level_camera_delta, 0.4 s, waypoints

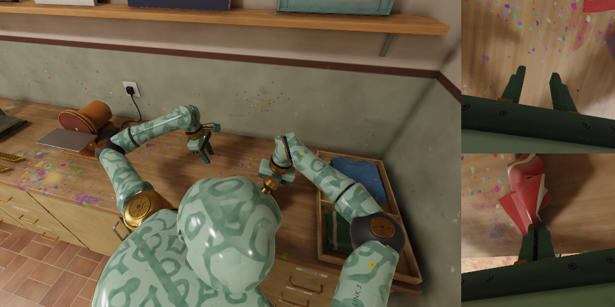R 128 616 471, -15 99 4, 96 16 -25, 3. L -97 615 640, 30 96 1, -26 9 -96, 39. Base. Camera 738, -1 68 73, 100 1 0

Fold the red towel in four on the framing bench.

R470430510502499503497 L499500500499499500500 B500500500
